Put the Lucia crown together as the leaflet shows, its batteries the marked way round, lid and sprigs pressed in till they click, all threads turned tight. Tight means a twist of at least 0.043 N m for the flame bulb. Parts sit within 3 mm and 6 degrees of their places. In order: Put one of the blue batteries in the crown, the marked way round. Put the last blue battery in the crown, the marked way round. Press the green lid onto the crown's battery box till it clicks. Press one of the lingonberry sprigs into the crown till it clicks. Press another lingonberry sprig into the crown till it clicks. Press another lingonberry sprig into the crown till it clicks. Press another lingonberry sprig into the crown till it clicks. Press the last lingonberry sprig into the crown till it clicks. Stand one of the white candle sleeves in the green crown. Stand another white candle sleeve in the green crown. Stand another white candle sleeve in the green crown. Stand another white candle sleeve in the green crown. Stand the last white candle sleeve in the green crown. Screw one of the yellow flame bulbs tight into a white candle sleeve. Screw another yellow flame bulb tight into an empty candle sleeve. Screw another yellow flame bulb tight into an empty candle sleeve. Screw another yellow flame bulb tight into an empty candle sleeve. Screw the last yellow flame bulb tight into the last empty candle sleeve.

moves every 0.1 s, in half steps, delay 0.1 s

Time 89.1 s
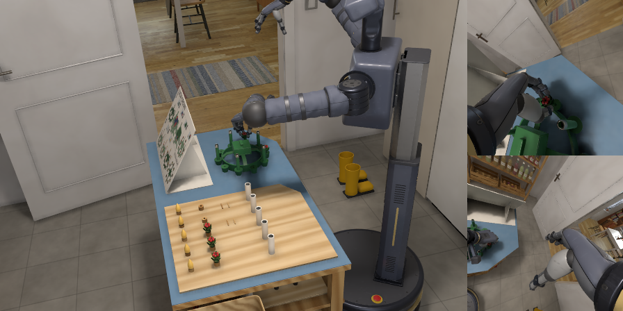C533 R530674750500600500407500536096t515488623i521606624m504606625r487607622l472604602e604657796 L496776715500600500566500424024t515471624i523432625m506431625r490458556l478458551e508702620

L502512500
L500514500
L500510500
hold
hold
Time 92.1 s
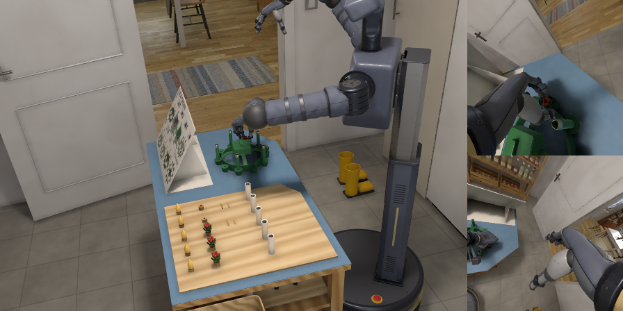C533 R530674750500600500407500536096t515488623i521606624m504606625r487607622l472604602e604657796 L496780715500600500566500424038t515479625i523427626m506427625r490459563l479462557e508704620

L500482500r500500502
L500462498i500499500r500500502l500500501
L498440492500496500500
L496426480500490500500l500499501
L489420449500484500500e500448453
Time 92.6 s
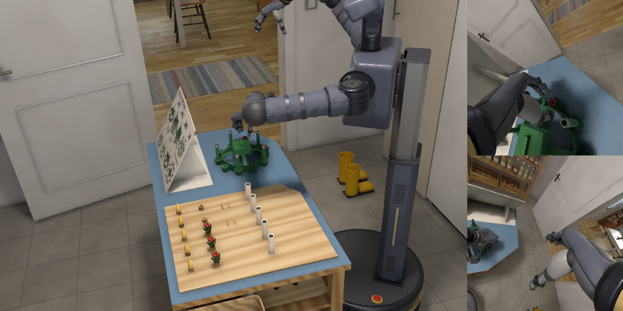C533 R530674750500600500407500536096t515488623i521606624m504606625r487607622l472604602e604657796 L495770714500600501567501426039t515480625i523426626m506426625r490459565l479462559e508700618

L481424420500478500500
L476436397500472498500
L473450383500470498500e525470398
L469462376500466500500e533476397
L469470374498462500500e538486404
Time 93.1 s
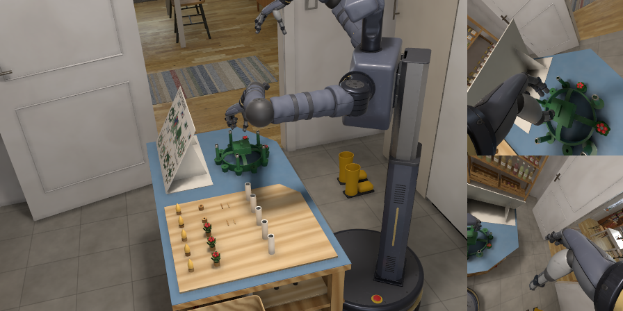C533 R530673750500600500407500536096t515488623i521606624m504606625r487607622l472604602e604657796 L488752686499600501585501447039t515480624i523426626m506426625r490459566l478461559e513688592

L471478373498460498500e544492409
L468484372500460498500e550496411
L468488372500458498500
L470492369498456498500
L468494370498456500500
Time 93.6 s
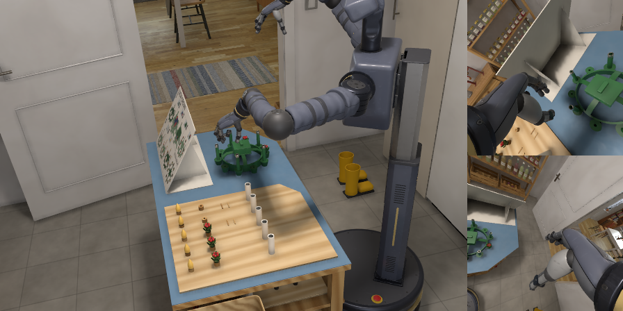C533 R530673750500600500407500536096t515488623i521606624m504606625r487607622l472604602e604657796 L480747651500600501599500483039t515480624i523426626m506426625r490459566l479461559e527688569

L468496372498456500500
L468502372498456500500e554506447
L468504372500458500500e552504456
L468506372500458500500
L470512371498460498500
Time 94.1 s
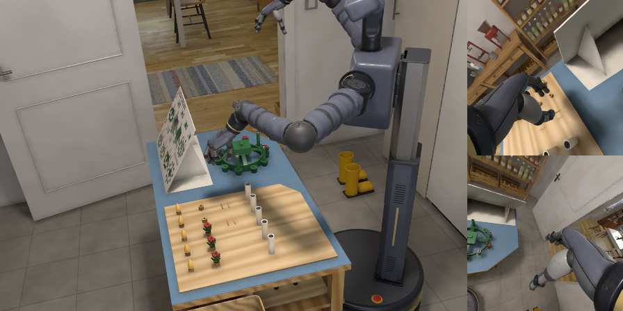C533 R530673750500600500407500536096t515488623i521606624m504606625r487607622l472604602e604657796 L472747619500600501598500520039t515480624i523426626m506426625r490459566l478461559e539690557

L471516373498462500500
L469520376498464500500
L469530378500468500500
L470538382500470500500
L476546401498476500500
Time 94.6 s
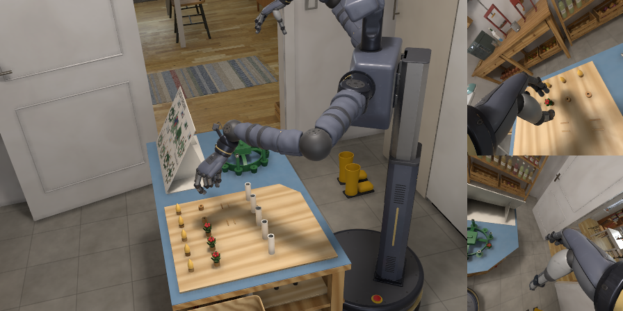C533 R530673750500600500407500536096t515488623i521606624m504606625r487607622l472604602e604657796 L463755582500600501584499554039t515480624i523426626m506426625r490459566l479461559e550693549

L482550428498482500500
L489548459498488500500
L496542482498492502500
L499532494
L500524498500500500500
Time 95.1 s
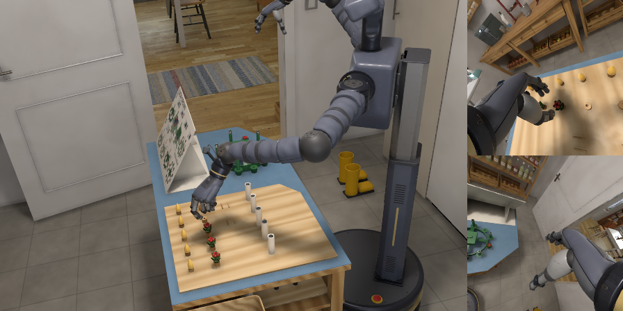C533 R530674750500600500407500536096t515488623i521606624m504606625r487607622l472604602e604657796 L460767571500600500578500562039t515480624i523426626m506426625r490459566l478461559e549694550

L500516500
L500510502
L500504502
hold
hold
L500516498
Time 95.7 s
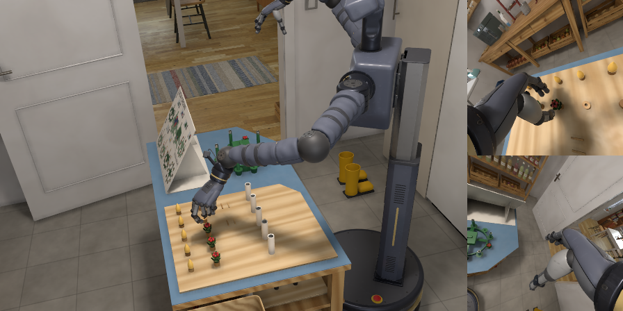C533 R530674750500600500407500536096t515488623i521606624m504606625r487607622l472604602e604657796 L460769571500600500578500562039t515480624i523426626m506426625r490459566l478461559e548695551

L500534498
L500546498e484500510
L498546500500500502500t500499500i500501500
L498532500t501494499i500503499m500503499
L500518502t500498500i500502500m500502500
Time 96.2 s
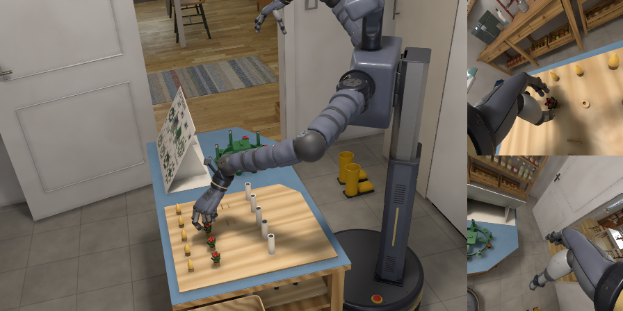C533 R530673750500600500407500536096t515488623i521606624m504606625r487607622l472604602e604656796 L460778571500600500578500562039t515480624i523426626m506426625r490459566l478461559e545695552

Lt500495499i500503499m500503499
Lt500502500i501500500m500500501
Lt500498500i500504500m500503500
Lt500497501m500504501
Lt500497500i500504500m500505500
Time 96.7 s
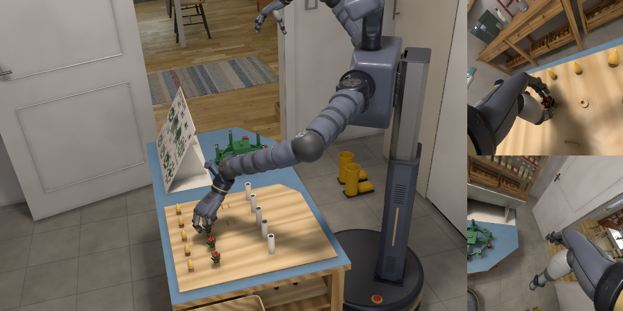C533 R530674750500600500407500536096t515488623i521606624m504606625r487607622l472604602e604656796 L460780571499600500578500562032t515476624i524430625m506430625r490459566l478461559e544696553

Lt500496500i500504500m500505500
Lt500501500i500505500m500503500
Lt500494499i500502500m500503499
Lt501482495i499506498m500507497r500500498l500500498
Lt503471491i498510497m500511495r500500497
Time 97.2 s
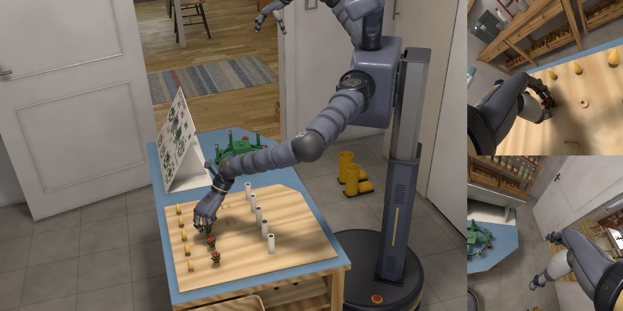C533 R530673750500600500407500536096t515488623i521606624m504606625r487607622l472604602e604656796 L460780571499600500578500562027t515475625i524434626m506434626r490459566l478461559e544696553

Lt503471490i498512496m500513495l501500497
Li498514496m500514494r500500497
Lr500500497l501499498
Ll501499498
Lr500500497l500500498
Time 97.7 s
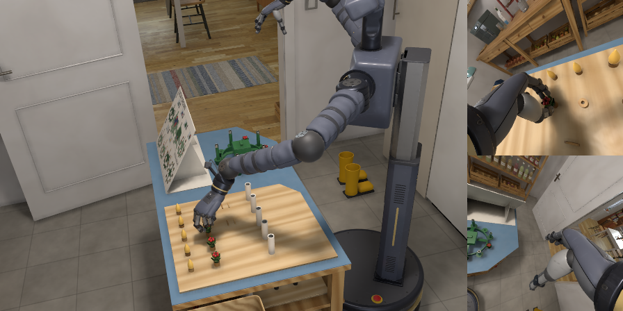C533 R530673750500600500407500536096t515488623i521606624m504606625r487607622l472604602e604656796 L460780571499600500578500562024t516472624i524434625m506434625r490459561l479460555e544696553

Ll500500498
L502494500
L502484500r500499497l500499498
L500466502
L503450505
L512436520r500499499l500499499
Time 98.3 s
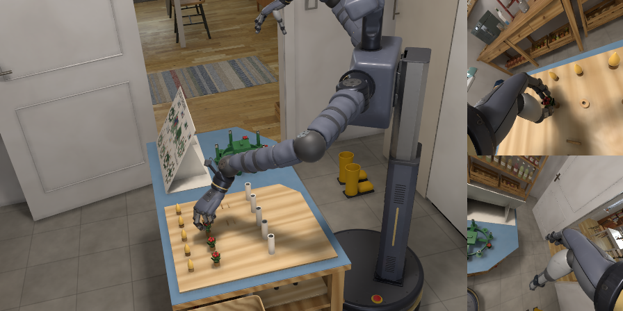C533 R530674750500600500407500536096t515488623i521606624m504606625r487607622l472604602e604656796 L460775571499600500578501562024t516472624i524434625m506434625r490459557l478459552e547695551

L521428540
L533430569
L540438592
L542450608
Re500500498 L538460617e457488528
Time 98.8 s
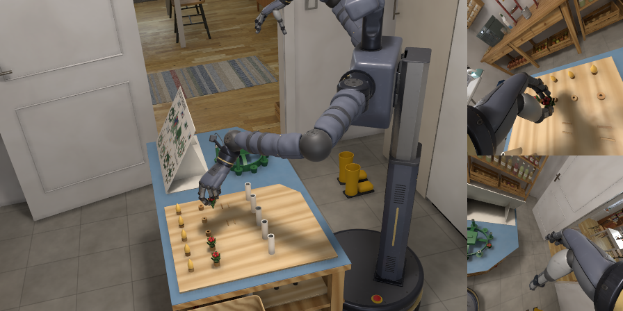C533 R530673750500600500407500536096t515488623i521606624m504606625r487607622l472604602e604656796 L468757588499600500578501562024t516472624i524434625m506434625r490458556l478458551e547693551

L534472621e443482541
L529476623500504498500
L525484626500512498500
L522488628500522498500
L515492628500530498500e437484569
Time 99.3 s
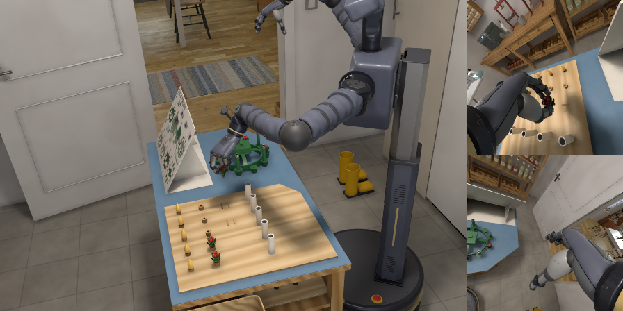C533 R530673750500600500407500536096t515488623i521606624m504606625r487607622l472604602e604657796 L476750621499600500582501557024t516472624i524434625m506434625r490458556l478458551e531689565

L509496627500534500500
L503498626502538500500
L499502627502542500500
L495506626500544500500e456496579
L490510625500544500500e461496582
